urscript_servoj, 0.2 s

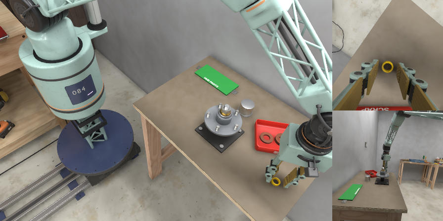R joints -18 60 73 0 48 78, 941 302 37, 0 0 -100, -87 -50 0, 44. Torso joints 143. Base. Camera 947 -194 805, -48 40 -78, 65 76 0
servoj([-0.3211, 1.0416, 1.2706, -0.0020, 0.8336, 1.3696])
rq_move(191)
set_torso([0.143])
set_base([0.000, 0.000, 0.0000])

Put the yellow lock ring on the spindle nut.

servoj([-0.3211, 1.0490, 1.2758, -0.0023, 0.8165, 1.3699])
